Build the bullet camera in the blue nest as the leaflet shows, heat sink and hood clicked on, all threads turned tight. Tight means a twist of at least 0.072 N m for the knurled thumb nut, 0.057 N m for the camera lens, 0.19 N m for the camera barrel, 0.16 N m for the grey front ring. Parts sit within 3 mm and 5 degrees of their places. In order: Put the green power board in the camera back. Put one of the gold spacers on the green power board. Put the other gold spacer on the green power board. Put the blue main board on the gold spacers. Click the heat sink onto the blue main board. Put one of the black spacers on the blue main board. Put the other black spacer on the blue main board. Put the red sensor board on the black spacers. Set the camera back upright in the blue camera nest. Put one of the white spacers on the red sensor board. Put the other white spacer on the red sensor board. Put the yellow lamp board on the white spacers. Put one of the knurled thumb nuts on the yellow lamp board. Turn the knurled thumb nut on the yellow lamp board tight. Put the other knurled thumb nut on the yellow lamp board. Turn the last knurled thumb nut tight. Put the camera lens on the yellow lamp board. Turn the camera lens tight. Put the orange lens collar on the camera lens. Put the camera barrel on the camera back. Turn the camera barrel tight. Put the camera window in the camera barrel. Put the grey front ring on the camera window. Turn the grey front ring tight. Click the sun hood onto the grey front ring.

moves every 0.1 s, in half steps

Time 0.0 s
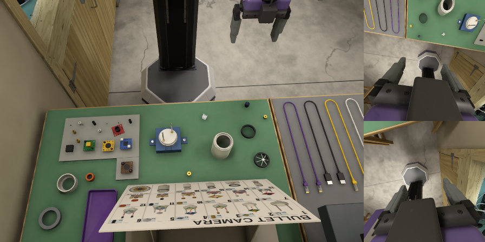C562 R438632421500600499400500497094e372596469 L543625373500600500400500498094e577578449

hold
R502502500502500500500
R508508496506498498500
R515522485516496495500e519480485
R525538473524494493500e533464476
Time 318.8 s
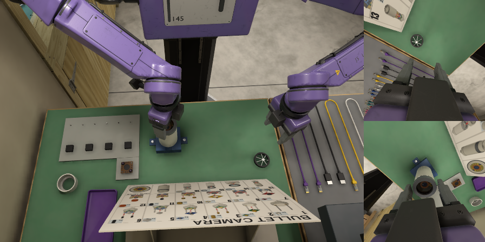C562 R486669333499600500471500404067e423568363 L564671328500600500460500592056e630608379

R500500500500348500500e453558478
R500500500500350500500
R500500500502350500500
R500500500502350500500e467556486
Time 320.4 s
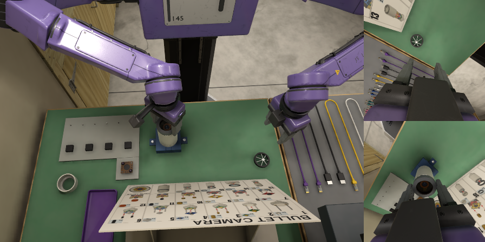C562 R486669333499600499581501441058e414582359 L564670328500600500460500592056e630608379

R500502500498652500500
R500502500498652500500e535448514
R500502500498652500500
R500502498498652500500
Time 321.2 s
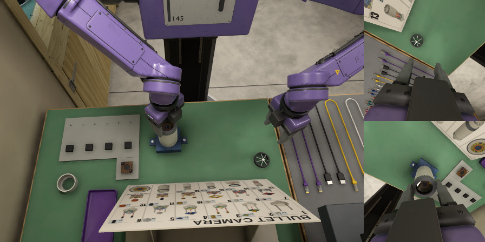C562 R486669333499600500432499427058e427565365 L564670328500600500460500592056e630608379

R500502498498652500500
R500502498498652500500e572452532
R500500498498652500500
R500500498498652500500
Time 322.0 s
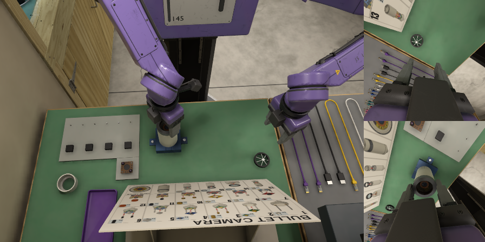C562 R486669333499600500444499583058e451552376 L564670328500600500460500592056e630608379

R500500498498652500500
R500500498498652500500e574492534
R500500498498644500500
R500500498498604500500
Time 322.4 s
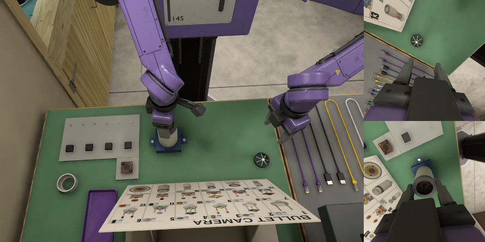C562 R486669333499600501524500597058e463550381 L564670328500600500460500592056e630608379

R500500498498558500500
hold
hold
hold
hold
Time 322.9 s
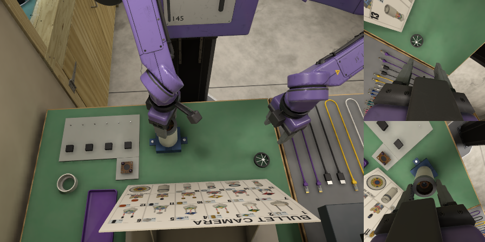C562 R486669333499600501539500592058e466550383 L564670328500600500460500592056e630608379

R500500498498452500510
R500500498498406500509
R500500500500366500500e434502471
R500500502500354500500
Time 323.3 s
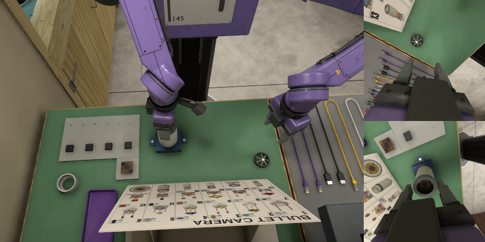C562 R486669333499600500501500600067e461550381 L564671328500600500460500592056e630608379

R498500502502350500500
R500500500502350500500e422516464
R500500500502350502500
R500500500500348500500e420528462
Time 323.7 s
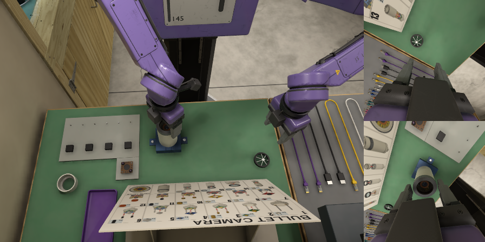C562 R486669333499600500434499575067e449552375 L564670328500600500460500592056e630608379

R500500500500348500500
R500500500502350500500e418540462
R498500500502350500500
R498500500502350500500
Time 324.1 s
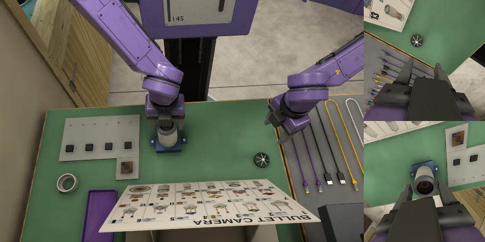C562 R486669333499600500401499489067e436558369 L564671328500600500460500592056e630608379

R500500500500350500500e430552468
R500500500500350500500
R500500500500350500500
R500500500502348500500e445558475
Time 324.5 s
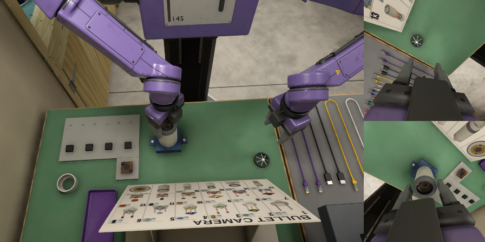C562 R486669333499600500434499425067e425566364 L564670328500600500460500592056e630608379

R500500500502348500500
R500500500502348500500e453560478
R500500498500350500500
R500500500500350500500e463556484
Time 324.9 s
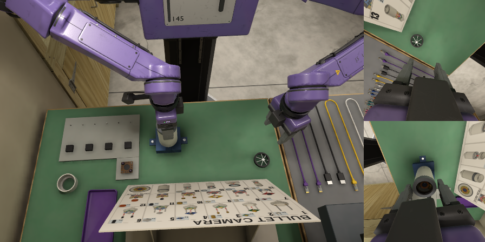C562 R486669333499600500523500403067e418576361 L564670328500600500460500592056e630608379

R500500500500350500500
R500500502502348500500e471554487
R500500500502348500500
R500500500502348500500e475552489
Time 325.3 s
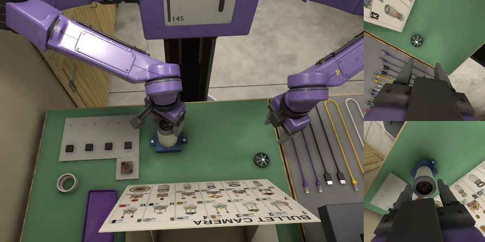C562 R486669333499600500588501452067e413584359 L564671328500600500460500592056e630608379

R500500500500348500500
R498500500500364500489
R498502500500444500500e494520496
R500502500500538500500
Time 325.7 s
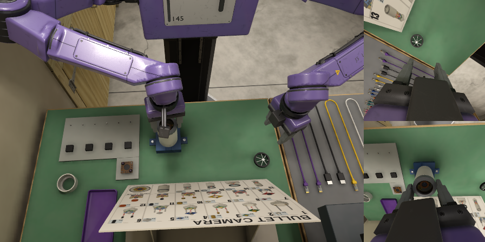C562 R486669333499600500597501523059e410590357 L564670328500600500460500592056e630608379

R500502500500612500500
R500502500498646500500e518456507
R500502500498656500496
R500502500498658500500e525452511
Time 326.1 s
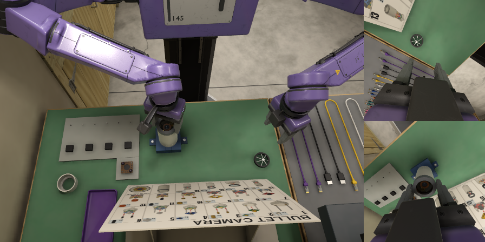C562 R486669333499600500590501456059e412585358 L564670328500600500460500592056e630608379

R500502500498658500500
R500502500498658500500e533448512
R500502500498658500500
R500502500498658500500e539446516
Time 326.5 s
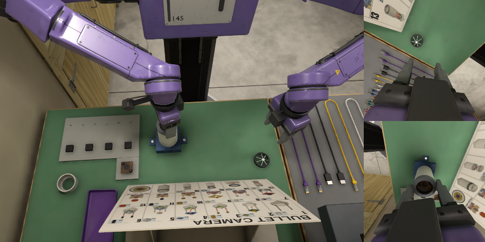C562 R486669333499600500524500403059e417576361 L564670328500600500460500592056e630608379

R500502498498658500500
R500502498498658500500
R500502498498658500500e557442525
R500502498498658500500
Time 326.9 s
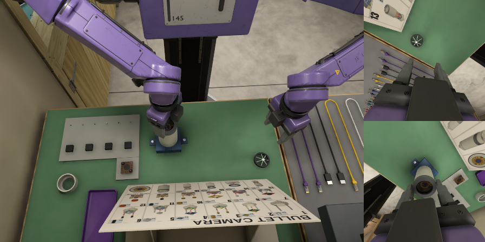C562 R486669333499600500440500420059e425566364 L564670328500600500460500592056e630608379

R500502498498658500500e566446531
R500502498498658502500
R500502498498658502500e578452534
R500502498498658502500
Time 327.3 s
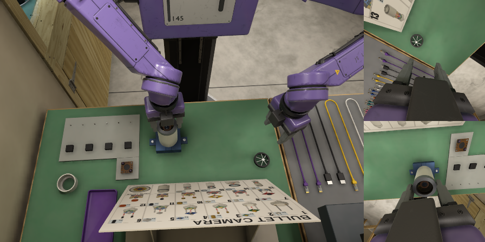C562 R486669333500600500401500484059e436558369 L564670328500600500460500592056e630608379

R500502498498658502500e582462536
R500502498498654502500
R500502498498638502500
R500502498498620500500e564482529
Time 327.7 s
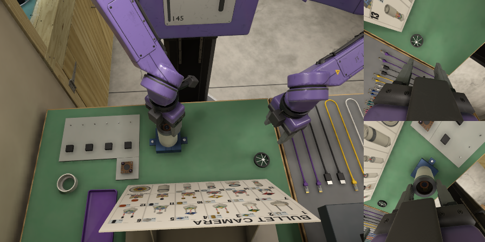C562 R486669333499600500431499572059e449552375 L564670328500600500460500592056e630608379

R500502498498608500500
R500500498498598500500
R500500498498570500500
hold
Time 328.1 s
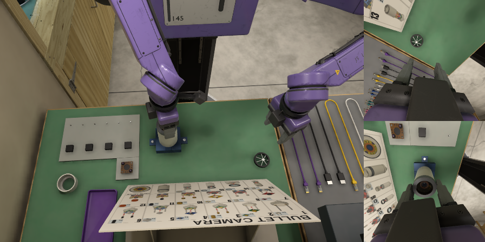C562 R486669333499600500479500598058e458551379 L564670328500600500460500592056e630608379

hold
hold
hold
R500500498500504500510
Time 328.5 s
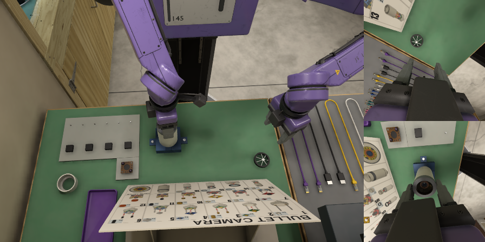C562 R486669333499600500484500599058e458550379 L564670328500600500460500592056e630608379

R500500500500504500508
R500498500
R496482500
R488464495e475488517
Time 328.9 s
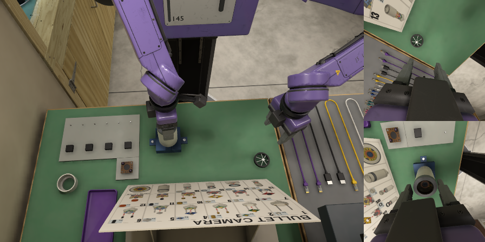C562 R486669333499600500485500599066e458550380 L564671328500600500460500592056e630608379

R469460488
R447468477500502500500
R416490464
R391510452500504500500
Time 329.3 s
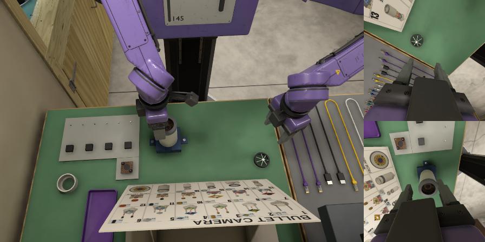C562 R479663330499600500486500599066e452549382 L564670328500600500460500592056e630608379

R373532445500506500500e434522461
R367544441500506500500
R363552439500506500500
R363556439500506500500
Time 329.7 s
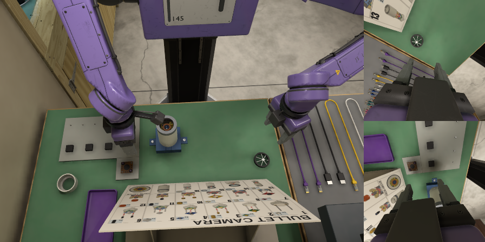C562 R462668322500600500489500599066e441553375 L564670328500600500460500592056e630608379

R363556441
R363556441498506502500e430556456
R363556441498506502500
R363556441
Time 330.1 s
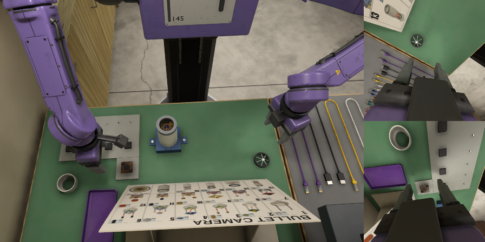C562 R440677312500600500492500600066e429561367 L564671328500600500460500592056e630608379

R367554443500504500500
R377550446500504500500
R398542455
R422532466498504502500
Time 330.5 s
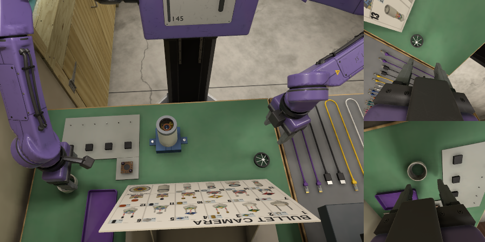C562 R417686302501600501495499600066e419573362 L564670328500600500460500592056e630608379

R453518478
hold
hold
hold
